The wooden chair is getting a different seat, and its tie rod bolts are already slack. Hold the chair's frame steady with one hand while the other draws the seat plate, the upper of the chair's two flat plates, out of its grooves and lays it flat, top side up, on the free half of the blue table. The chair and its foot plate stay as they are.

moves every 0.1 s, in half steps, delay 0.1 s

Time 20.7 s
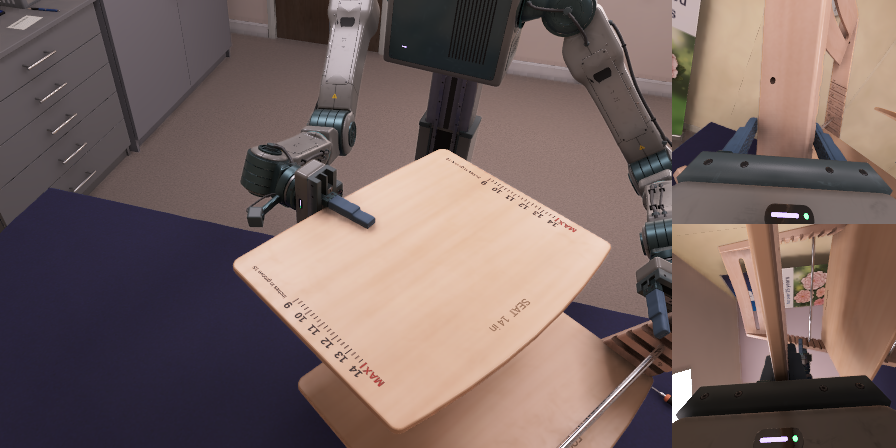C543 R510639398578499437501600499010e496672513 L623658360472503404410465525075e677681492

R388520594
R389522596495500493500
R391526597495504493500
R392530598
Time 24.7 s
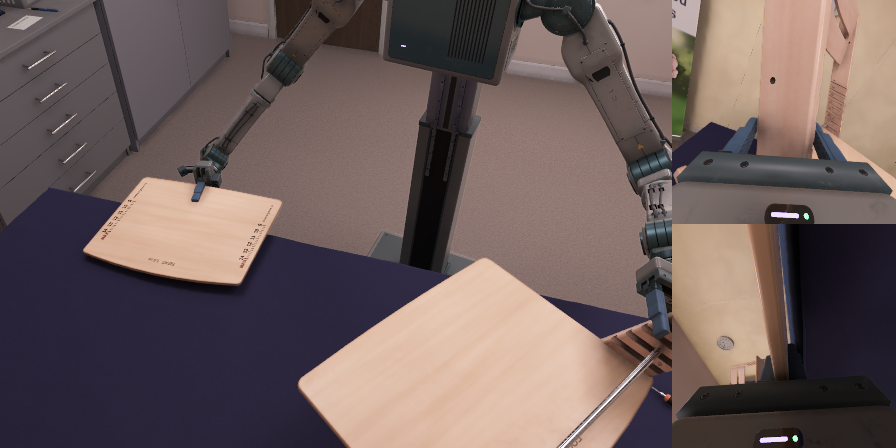C543 R402758547490501400504600501010e464692630 L623658360472503404410465525075e677681491

R503518500
R503512500
R503508500
hold
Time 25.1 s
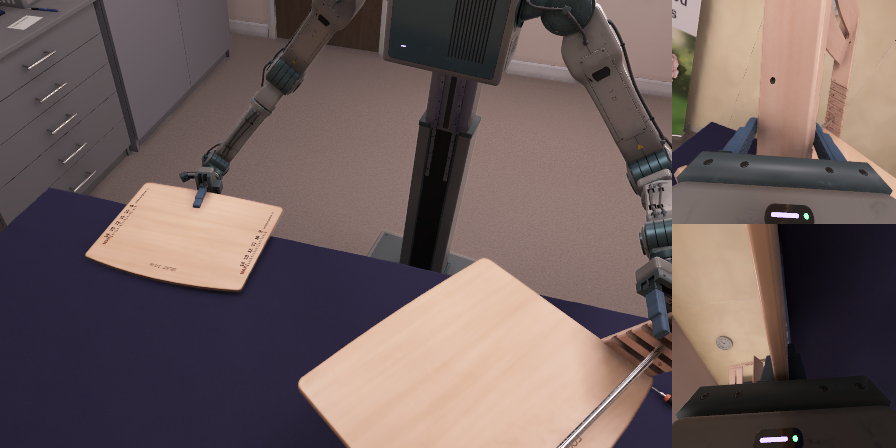C543 R402763547490500400502600500010e464695622 L623658360472503404410465525075e677681491

R503498503
R503494503
hold
hold
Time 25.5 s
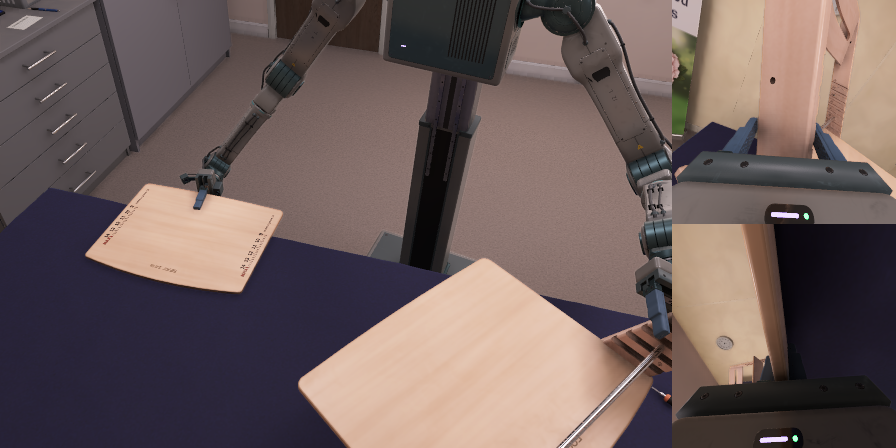C543 R402764547490500400502600500010e464695620 L623658360473504404409465524075e676681491

hold
R502492501494500498500
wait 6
R502494501493500492500
hold
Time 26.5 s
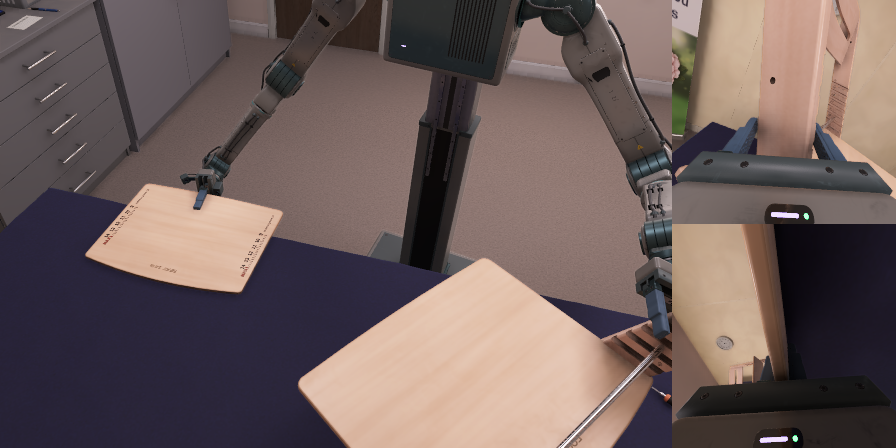C543 R402764547490500400502600500010e464695620 L623658360473504404409465524075e676681491

hold
hold
R502496501501500506525
hold
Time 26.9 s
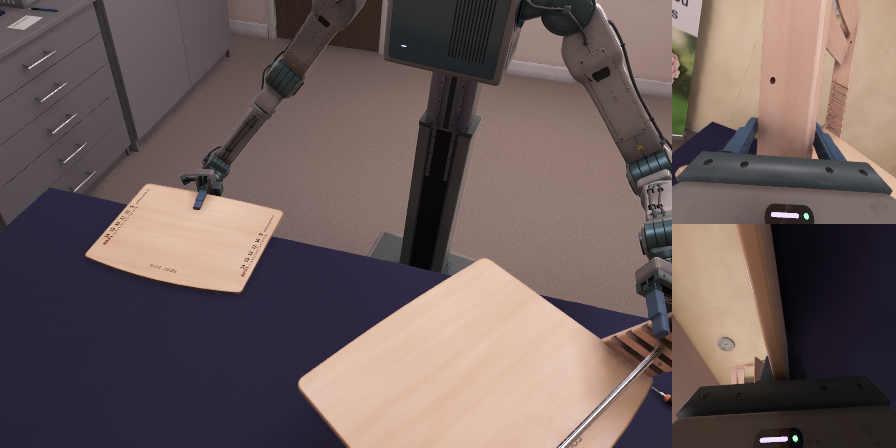C543 R402764547490500401504600499011e464696620 L623658360473504404409465524075e676681491

hold
hold
hold
hold
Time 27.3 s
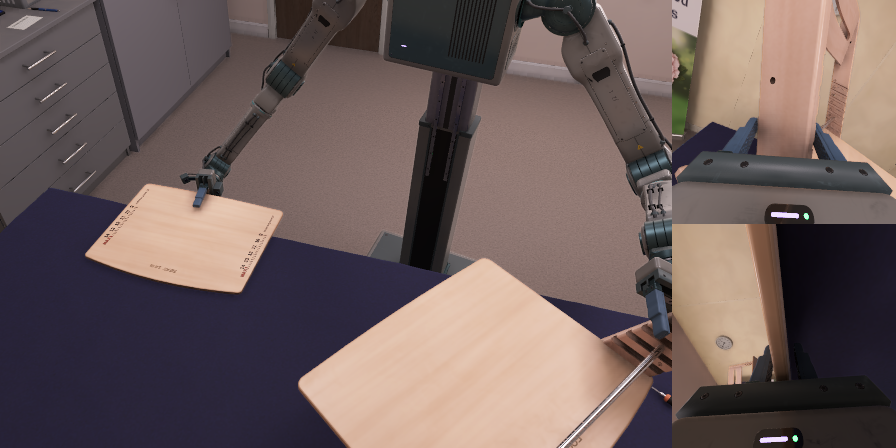C543 R402764547490500401501600500036e464695620 L623658360473504404409465525075e676681491

R501498506
R506498512502502501500
R510498523505504504500
R519498541507508503500
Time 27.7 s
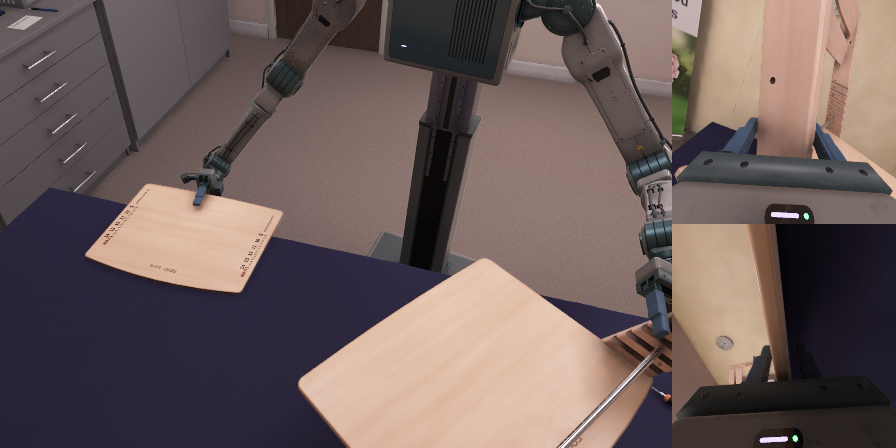C543 R403764547489500401501600500036e464695621 L623658360473504404409465525075e676681491

R526498557510510500500
R533498573513514497500
R536498580513516497500
R534498576513516497500
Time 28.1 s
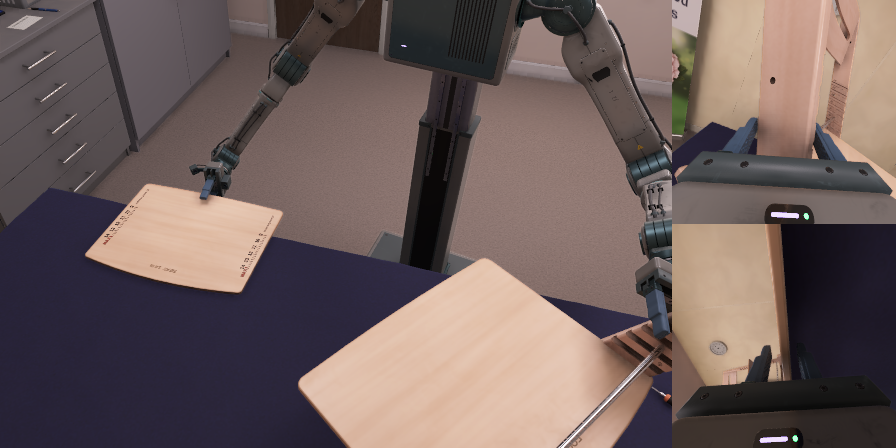C543 R407764556483506402501600506036e468693633 L623658360473503404409465525075e676681491

R528498567510514498500
R524496556510512498500
R519488546508510499500
R513470531508506499500
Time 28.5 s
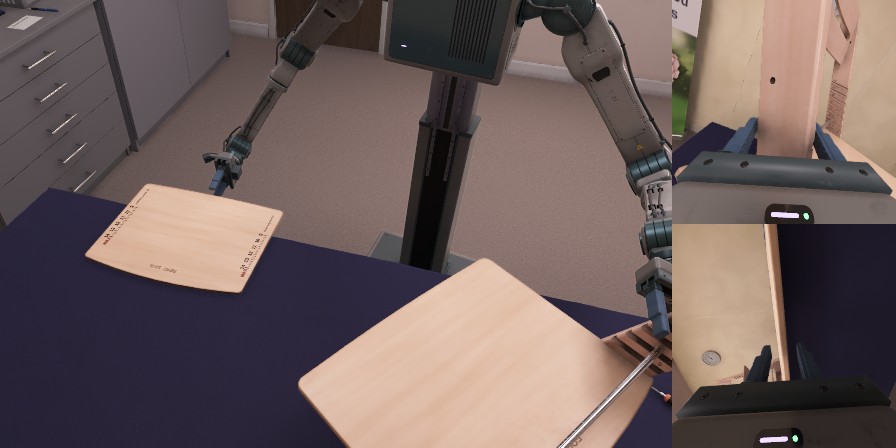C543 R411764567476512404503599512036e472687647 L623658360473503404409465525075e676681491

R506460512507504498500
R499462489507500498500
R493474471507500498500
R487484456507500498500
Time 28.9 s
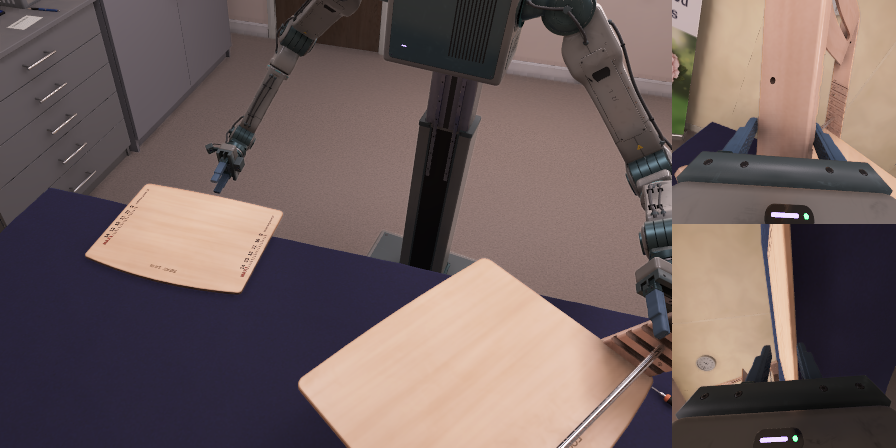C543 R412759568474517405504599516036e471680655 L623658360473503404409465525075e676681491

R484492443507500498500
R480496430507500498500
R475498416507500498500
R473498403510500498500 L499496504
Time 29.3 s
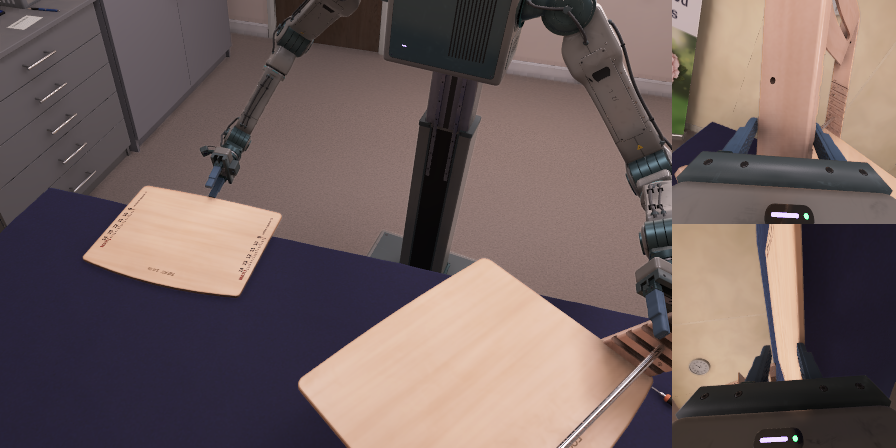C543 R410758559474521406506598521036e469679654 L623658360473504404409465525075e676681491

R471498399510500498500
R471498399510500498500
R471498402510500498500
R473498406510500498500
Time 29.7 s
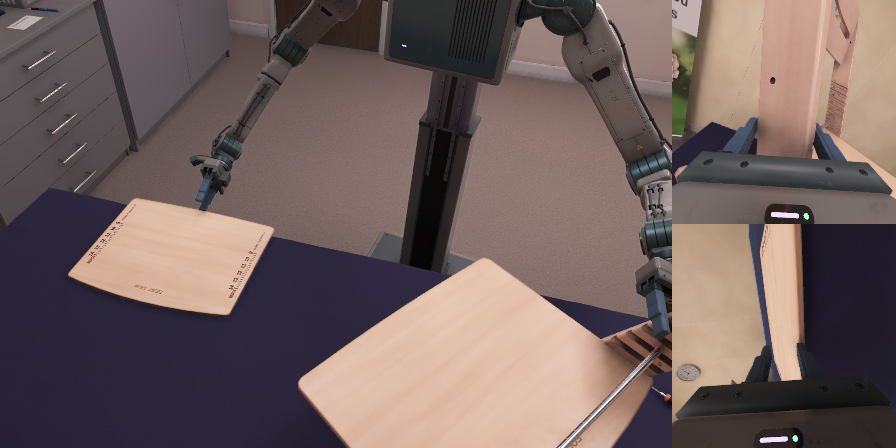C543 R405758544475527407507596526036e467684646 L623658360473504404409465525075e676681491

R475498413507500498500
R477498420507500498500
R479498427507500498500 L499496504499502502535
R482498434
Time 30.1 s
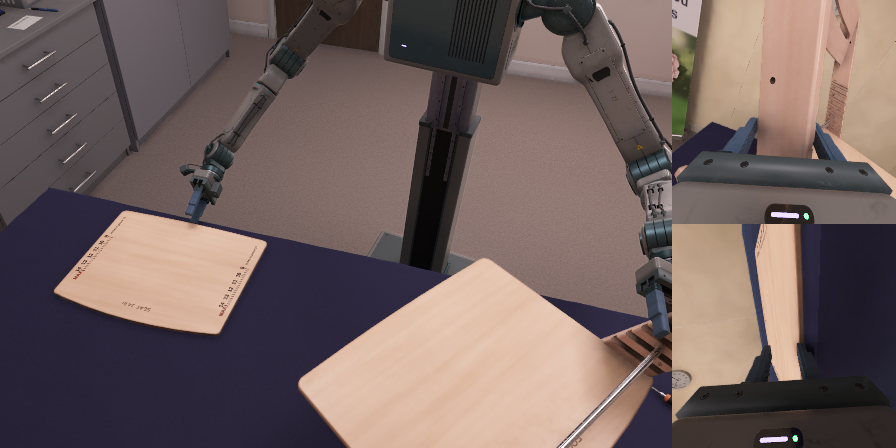C543 R401758530475532409508595531036e465689637 L623658360472503404409465525075e676681491

R484498443504500498500
R487498456
R491498470503500500500
hold
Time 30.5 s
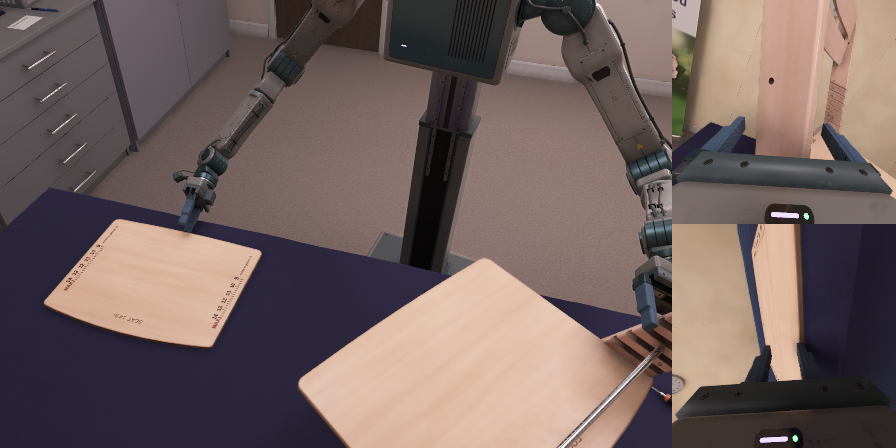C543 R399758522475535409509594534036e464692630 L623658360472503404410465525110e676681491

R499498489
hold
hold
hold
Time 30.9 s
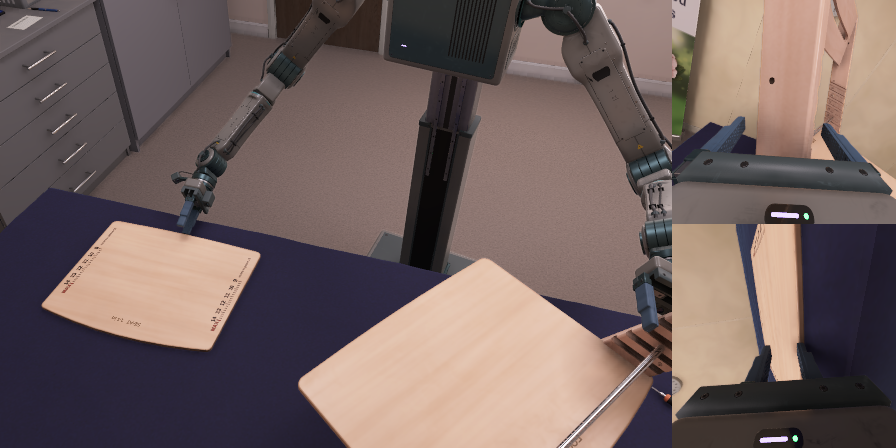C543 R399758520475536410509593535036e463692628 L623658360472503404410465526110e676681491

hold
hold
L501498498
L501500498
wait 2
L502498501
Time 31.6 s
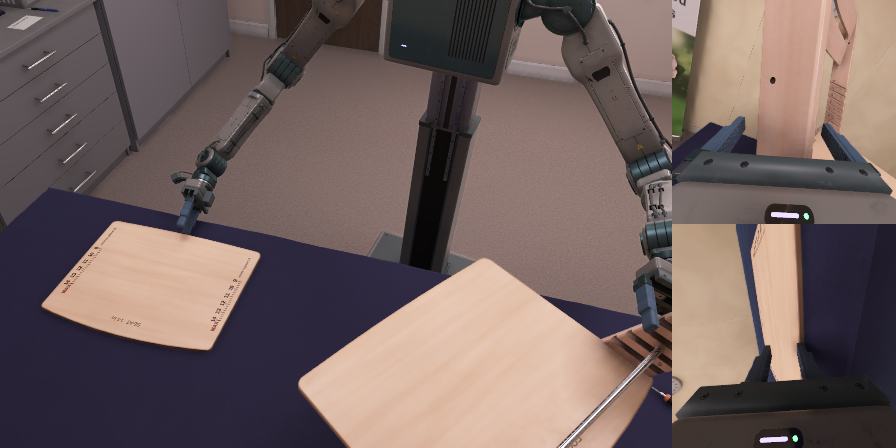C543 R399758520475536410509593535036e464692628 L623658360472503404410465526110e676681491

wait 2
R503496503 L502498510
R505494509497500500500 L506498521
R508492522494500501500 L512496536
R511488534493500502500 L518494548
R512484546492500501500 L519492556
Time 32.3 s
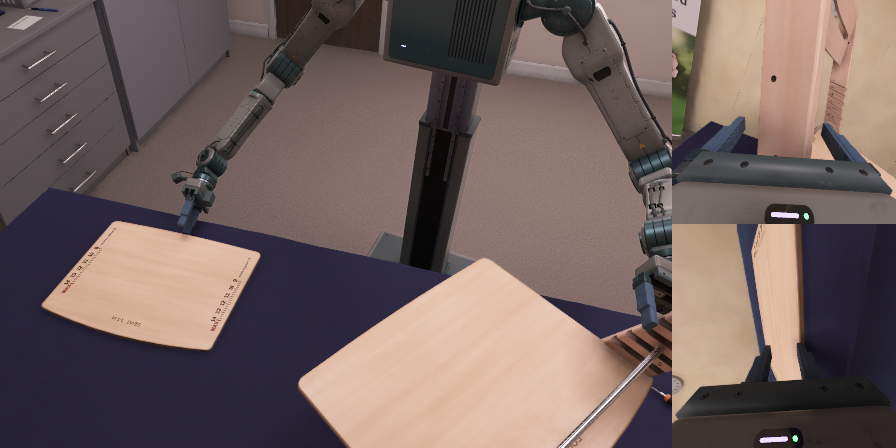C543 R399757521475535410509594534036e464692630 L624659362472503404410465525110e679680493

R514482550490500502500 L518494558
R514482550490500502500 L516494557
R514484550489500504500 L515496551
R514484553487500503500 L515496548
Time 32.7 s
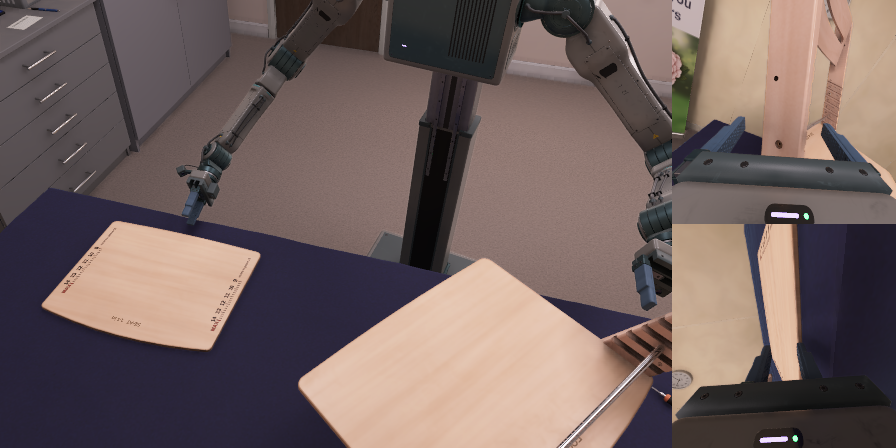C543 R401755528475530408508595529036e464689636 L626658371472503404410465525110e689675498

R514482555486500504500 L515496548
R518480558483500505500 L514496547
R519480562482500506500 L515496545
R518482558483500505500 L513496541
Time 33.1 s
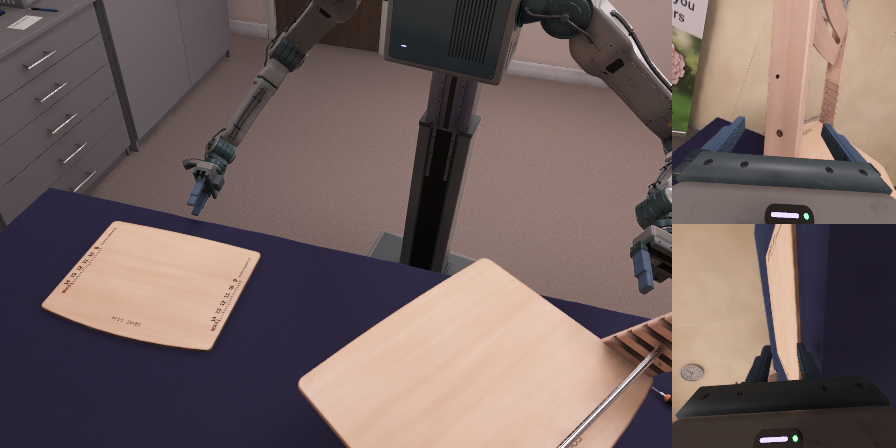C543 R403753537475523406506597522036e465685643 L629658378472503404410465525110e698667503

R514484547486500504500 L513496538
R507488529 L509496530
L505496522
L504496514
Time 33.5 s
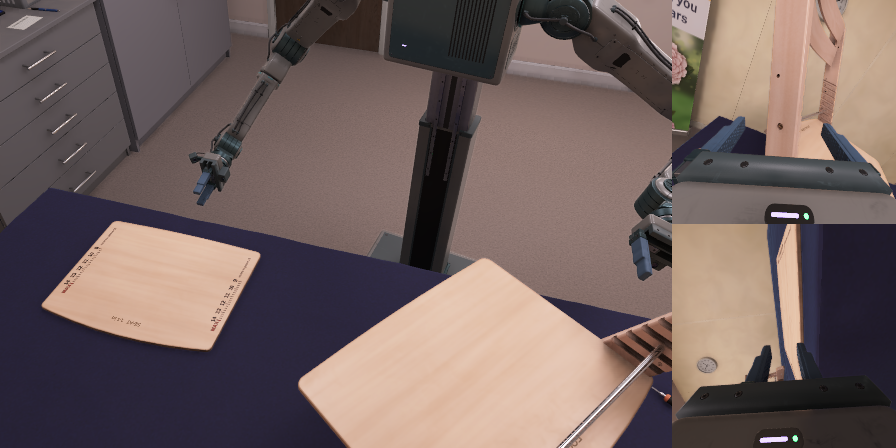C543 R406750545474515405504599514036e466683647 L630658384472503404410465526110e705658505

hold
hold
L500496503
hold
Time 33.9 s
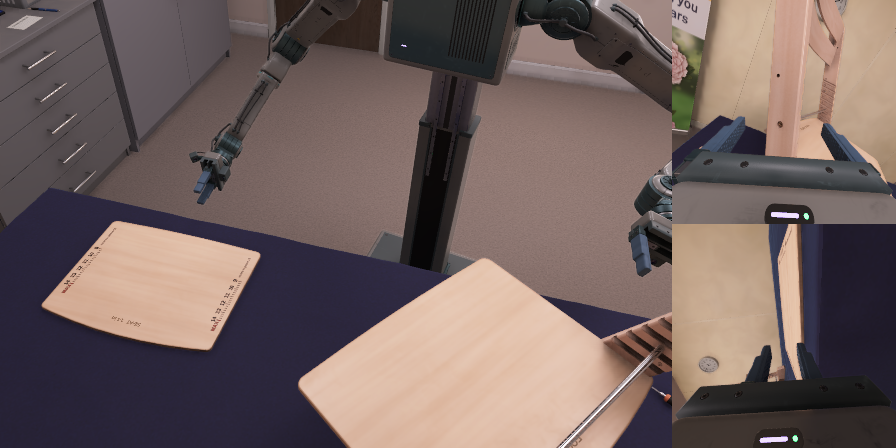C543 R406750545474514405504599514036e466683648 L631658386472503404410465526110e707655506

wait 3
R501500498
R501500496 L502498504
hold
R501500498
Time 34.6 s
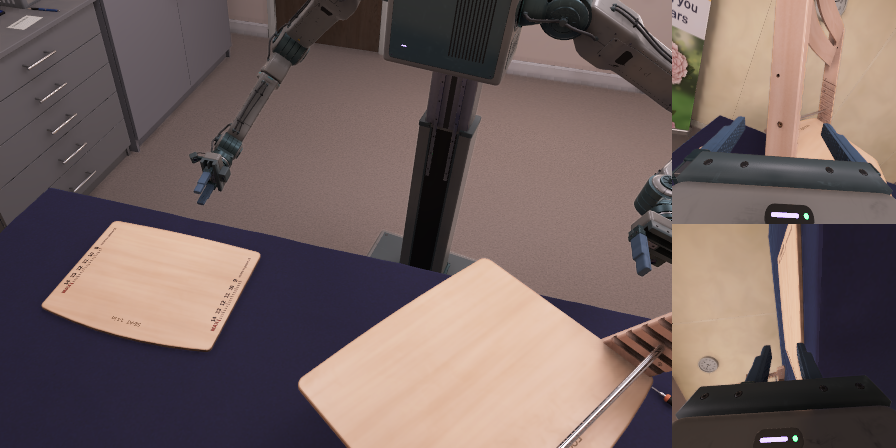C543 R406750545474514404503599514036e466683647 L631657386472503404410465526110e707655506

hold
R502498501
hold
hold
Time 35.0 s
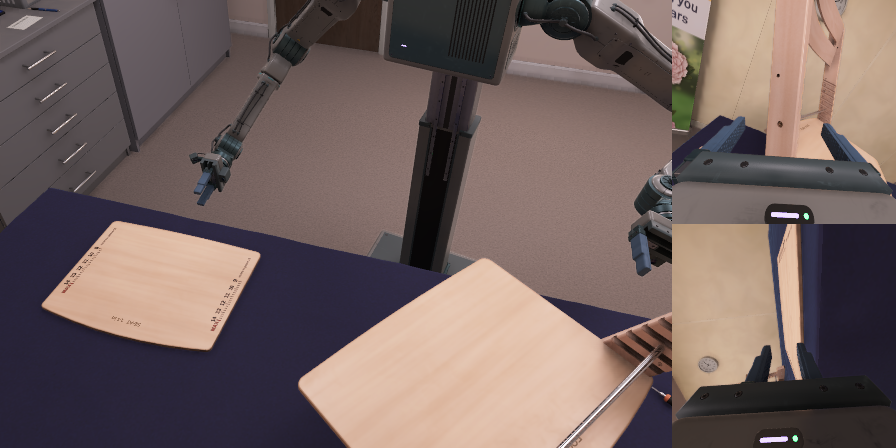C543 R406750544474514404504599514036e466683647 L631658386472503404410465526110e707655506

hold
hold
hold
hold
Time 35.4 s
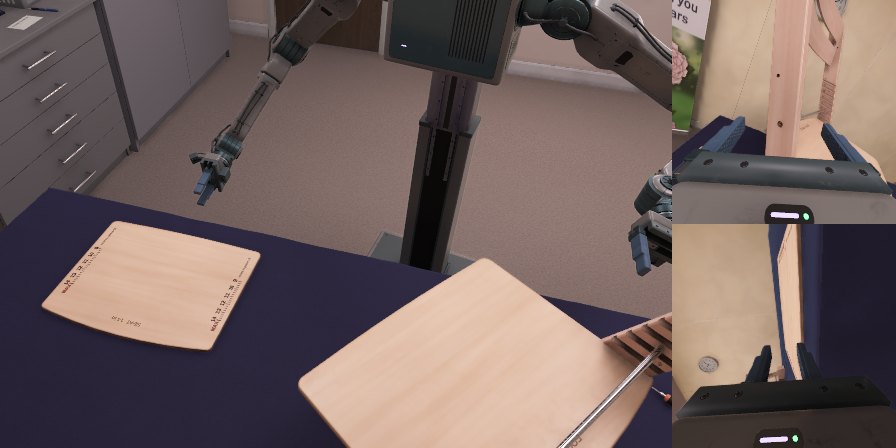C543 R406750544474514405504599514036e466683647 L631658386472503404410465526110e707655506

done
